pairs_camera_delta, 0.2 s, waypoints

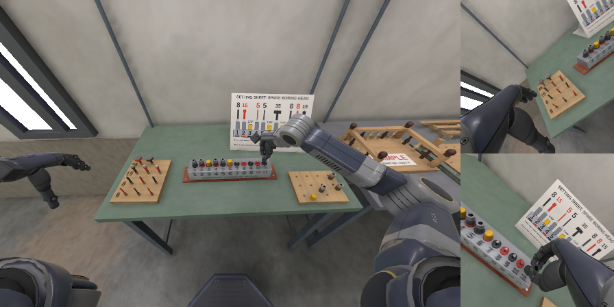R 146 5 635, 0 70 71, -14 -70 70, 9, tips 16 35 124, 24 59 125, 5 59 125, -10 43 56, -22 42 51. L -439 83 422, 0 70 72, 0 72 -70, 96, tips 15 12 123, 21 -106 124, 4 -106 125, -13 -107 122, -28 -104 102. Base. Head 0 46. Camera 616, 0 -70 -72

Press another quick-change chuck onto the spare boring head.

R: position x=-51 y=-7 z=+6 rotation rx=+0.4 ry=+2.1 rz=+2.8 grip=-9 thumb thumb_x=+0 thumb_y=+12 thumb_z=-4 index index_x=-1 index_y=-7 index_z=-2 middle middle_x=+0 middle_y=-6 middle_z=-2 ring ring_x=+0 ring_y=+0 ring_z=+0 little little_x=+1 little_y=+0 little_z=+1 | L: position x=+0 y=+0 z=+0 | base forward=+0 left=+0 turn_left=+0.0 | head pan=+0.0 tilt=+0.1
